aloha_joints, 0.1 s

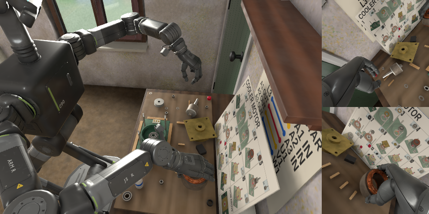R joints 93 45 -100 98 57 -49 51, 580 -171 70, 8 3 -100, 96 27 9, 89, tips 16 3 125, 21 108 122, 4 106 125, -13 101 122, -28 105 102. L joints 92 56 -80 101 73 -67 32, 546 238 164, 0 0 -100, -96 28 0, 16, tips 15 -31 124, 24 -62 125, 6 -62 125, -10 -40 66, -21 -39 60. Torso joints 289. Base. Camera 546 -530 744, -13 70 -70, 99 15 -3
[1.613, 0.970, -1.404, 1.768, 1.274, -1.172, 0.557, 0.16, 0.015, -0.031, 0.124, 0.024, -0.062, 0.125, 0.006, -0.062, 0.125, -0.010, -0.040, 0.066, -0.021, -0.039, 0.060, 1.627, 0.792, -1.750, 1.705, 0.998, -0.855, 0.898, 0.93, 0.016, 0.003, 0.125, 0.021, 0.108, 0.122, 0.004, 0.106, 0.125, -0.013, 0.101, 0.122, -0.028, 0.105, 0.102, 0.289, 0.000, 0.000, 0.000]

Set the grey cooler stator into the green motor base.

[1.612, 0.971, -1.405, 1.770, 1.273, -1.171, 0.558, 0.16, 0.015, -0.032, 0.124, 0.024, -0.062, 0.125, 0.006, -0.062, 0.126, -0.010, -0.040, 0.066, -0.021, -0.039, 0.059, 1.633, 0.794, -1.747, 1.712, 0.998, -0.860, 0.900, 0.77, 0.017, 0.056, 0.113, 0.020, 0.082, 0.127, 0.005, 0.087, 0.126, -0.012, 0.095, 0.123, -0.028, 0.104, 0.103, 0.290, 0.000, 0.000, 0.000]
